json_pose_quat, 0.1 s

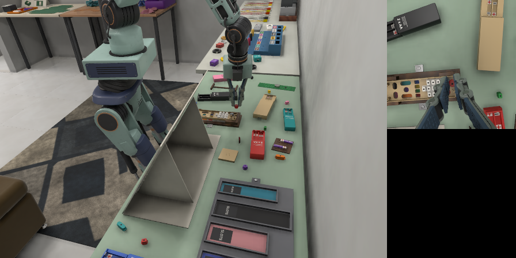R 459 -114 83, 1 22 -98, 100 -1 1, 12. Base. Camera 430 -1047 588, -13 82 -56, 99 11 -6
{"arm": {"position": [0.459, -0.114, 0.083], "rotation": [0.075, -0.705, -0.701, -0.080], "gripper": 0.012}, "base": [0.000, 0.000, 0.000]}

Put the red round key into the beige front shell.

{"arm": {"position": [0.441, -0.137, 0.076], "rotation": [0.078, -0.677, -0.729, -0.073], "gripper": 0.009}}
